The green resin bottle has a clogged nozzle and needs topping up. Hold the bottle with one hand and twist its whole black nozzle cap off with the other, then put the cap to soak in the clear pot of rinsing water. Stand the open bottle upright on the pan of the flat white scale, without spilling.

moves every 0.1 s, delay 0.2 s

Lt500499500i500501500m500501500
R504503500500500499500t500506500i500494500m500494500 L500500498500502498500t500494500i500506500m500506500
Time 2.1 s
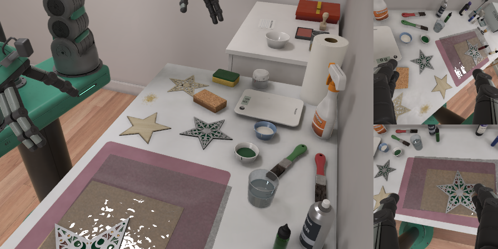C538 R439593376558581495483507402126t500425646i512574647m488574647e352508411 L511588499515572432429460442126t500575645i512426647m488426647e447520574

R509506499499501498500t500512500i500489500m500489500 L500501495501504496500t500488500i500512500m500512500
R518511498498502496500t500511500i500489500m500489500 L500503491502507493500t500489500i500511500m500511500
R528517497497502494500t500509499i500490499m500490499 L499503487503510490500t500490500i500511500m500511500
R538523497497503492500t500507500i500489500m500489500 L500504484504512487500t500493500i500511500m500511500
R544526496496503491500t500506500i500489500m500489500 L500504484504513486500t500495500i500511500m500511500
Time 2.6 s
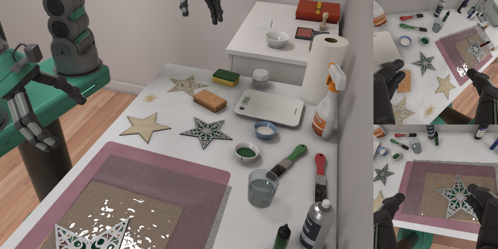C538 R447598375562578493481505402106t500438646i512561647m488561647e357511408 L512589495515572433420469449105t500562646i512440647m488440647e448521573

R547527495495504490500t500506500i500488500m500488500 L501504484504513487500t500495500i500511500m500511500
R547528495495504489500t500506500i500489500m500489500 L501504484504512487500t500494500i500511500m500511500
R548528496495504489500t500507500i500489500m500489500 L501504484504513487500t500492500i500511500m500511500
R548529495495504489500t500508500i500490500m500490500 L500504483503513487500t500491500i500511500m500511500
R548529495495504489500t500509500i500495500m500495500 L500504483504513487500t500491500i500512500m500512500
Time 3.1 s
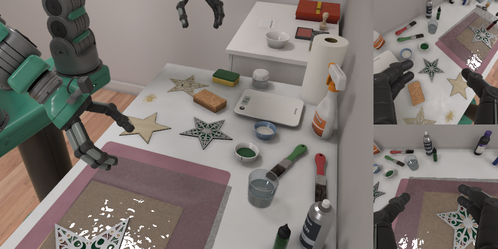C538 R472612373574566484476502403079t500447646i512544647m488544647e374524395 L512592487517574435405494469079t500552646i512456647m488456647e451522568

R547528495495504489500t500509500i500496500m500496500 L501504484504513487500t500491500i500505500m500505500
R548528495495504489500t500509500i500498500m500498500 L501503484504513487500t500492500i500505500m500505500
R548528495496504489500t500501500i500496500m500496500 L500504484504513487500t500491500i500504500m500504500
R548528494495504488500t500509499i500490499m500490499e538557482 L500504484504513487500t500500499i500502499m500502499
R548530495495504489500t500502500i500499500m500499500e539559488 L500504484504513487500t500493499i500508499m500508499
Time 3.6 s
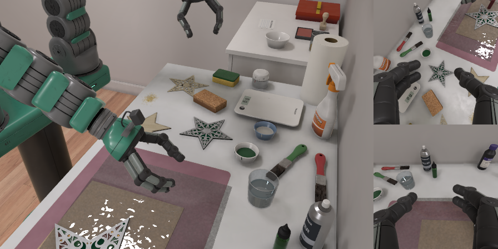C538 R498627370583550475470500404060t500459646i512537647m488537647e394549381 L512594478519575437402519493055t500539646i512467647m488467647e454523562

R547531494495504489500t500502500i500503500m500503500e541558494 L501504484504513487500t500497500i500501500m500501500
R546530491495504489500e546550502 L501504483505514488500t500495500
R544532492496504489500e549546509 L500505483505514488500t500495500i500501500m500501500
R541532492496504489500e553541515 L500504484505513487500t500498500i500499500m500499500
R535530492496503490500e547537516 L500504484504513487500t500499500i500499500m500499500
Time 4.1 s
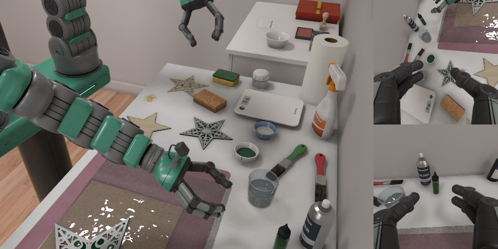C538 R523643367589531466465500407057t500462646i512537647m488537647e417576379 L513596469521576439411541520046t500533646i512470647m488470647e457523556

R529525493496502492500 L500504484504514488500
R521519494497502494500 L500505484505514488500
R513512495498502496500 L500504484505513488500
R507508497 L500503488504510491500
R503503499500501499500 L501501494
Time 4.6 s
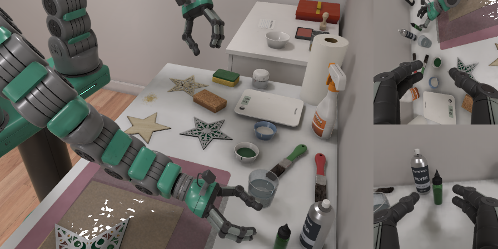C538 R536655363591518462461500408057t500462646i512537647m488537647e435592386 L513598460523577440430556545045t500532646i512470647m488470647e460524549

hold
L500500500
Rt500501500i500499500m500499500
R502502499t500505500i500495500m500495500 L500501496501504497500
R505505498 L500503489503509492500
R510510495t500505500i500495500m500495500 L500504484505512489500
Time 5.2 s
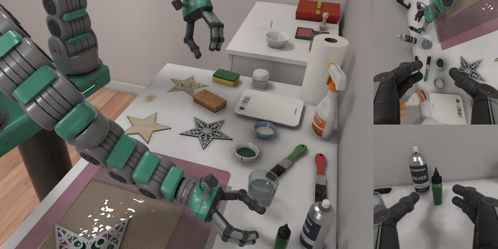C538 R537655363590518461460500408057t500463646i512537647m488537647e436593387 L513599459523577441435558549045t500532646i512470647m488470647e460524547

R515515491t500505500i500495500m500495500 L501505484506514488500
R518516490t500506500i500495500m500495500 L501505484506514488500
R518514491t500506500i500495500m500495500 L500504484505514488500
R517508492t500506500i500495500m500495500 L500504484505514489500
R515505494t500506500i500495500m500495500 L500504484506514489500
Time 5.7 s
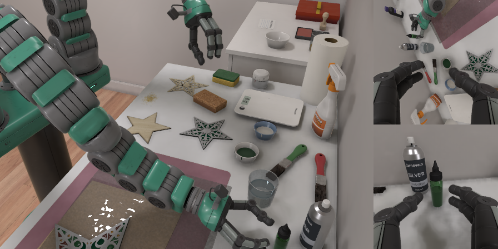C538 R544662359591517462461500408041t500471646i512529647m488529647e445599391 L514601450525578443461562568045t500532646i512470647m488470647e463525539

R512501495t500506500i500495500m500495500 L500504484506513489500
R508499496t500506500i500495500m500495500 L500504484506514488500
R504501498t500506500i500495500m500495500 L499504486505512490500
Rt500506500i500495500m500495500 L500503490503509493500
Rt500501500i500495500m500499500 L500502494502505496500
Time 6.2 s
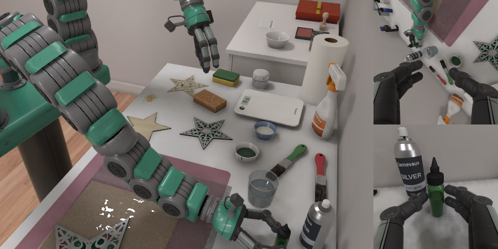C538 R551663356591517461461500408025t500480646i512522647m488522647e450601394 L514603442527579445493559581045t500532646i512470647m488470647e464525530

Rt500504498i500498499m500497499
Rt500508497i500496498m500494498
Rt500512495i500493497m500491497
Rt500512495i500492497m500491497
R499497501t500511496m500491497 L500501499500501499500
